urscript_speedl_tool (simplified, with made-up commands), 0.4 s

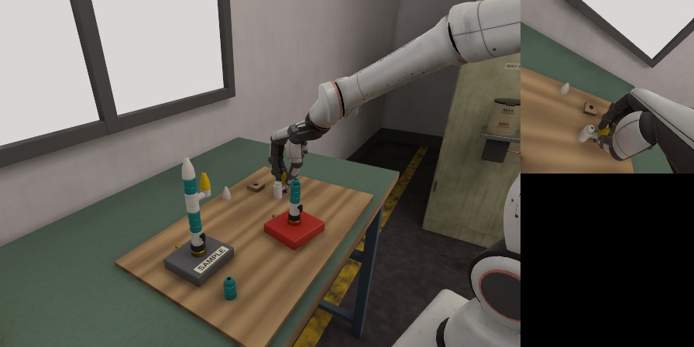R 65 408 818, -4 100 7, -57 -8 82, 6, tips 22 53 176, 35 82 177, 9 78 176, -15 61 79, -31 59 72. Camera 1290, -1 43 90, 100 2 0

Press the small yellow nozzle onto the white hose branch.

speedl(in_tool([0.000, 0.000, 0.013, 0.00, 0.00, 0.00]), a=5)
rq_move(255)
set_thumb([0.000, 0.005, -0.004])
set_index([0.000, 0.000, 0.000])
set_middle([0.000, -0.002, -0.001])
set_ring([0.000, 0.000, 0.000])
set_little([0.000, 0.000, 0.000])
